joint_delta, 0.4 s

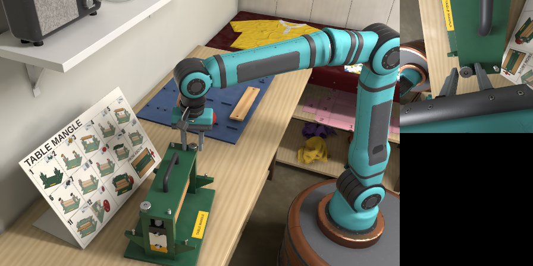R joints -34 6 91 0 84 109, 603 370 202, -1 0 -100, 97 26 -1, 36. Base. Camera 299 1205 934, 25 -75 -61, -94 -33 1

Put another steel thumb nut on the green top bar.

R500499488499512506500 B500500500
